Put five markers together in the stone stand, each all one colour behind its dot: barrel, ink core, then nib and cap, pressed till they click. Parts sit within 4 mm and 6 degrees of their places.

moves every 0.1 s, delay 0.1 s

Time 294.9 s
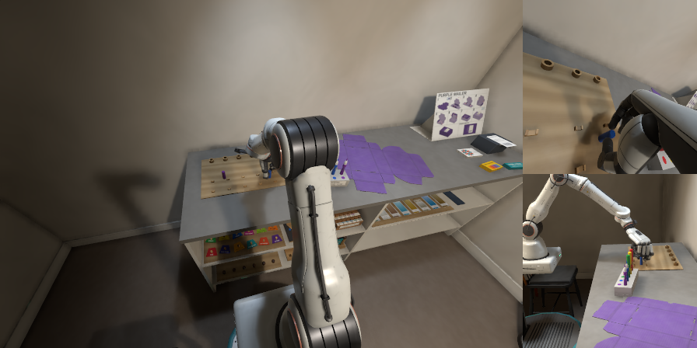C544 R515673431508600497544499590009t525543655i525586657m509561605r486557594l470555585e521552317

Rt500504500i500495500
Rt500504500i501495500
Rt500500499i500499499
Rt500502498i500497497m500500498r500501498l501500498
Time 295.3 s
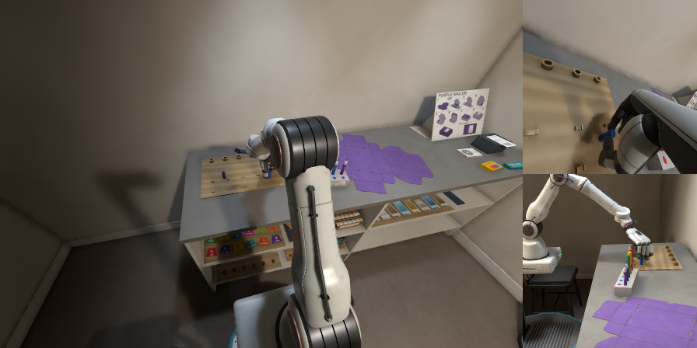C544 R515673431508600497544499590003t525547655i526582657m509561605r486557594l470555585e521552317

Rt500504497i500495496m500499495r500500496l501501496
R501498499t501505498r500500496
R501493499t501506498i501494498m500500495r500500496l501501496
R501486499m500500495r500500496l501501496
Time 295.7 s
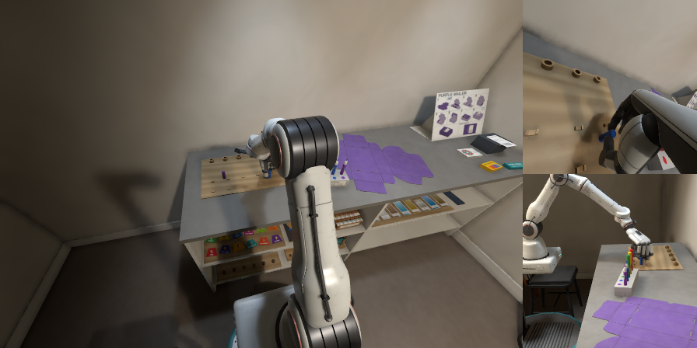C544 R515673431508600497544499590002t524547654i526581656m509561601r486557590l470556581e521551317

R500478500r500500496
R500473500m500500496r500501496l500501497
R500472499m500500496r500501496l500501497
R501474499
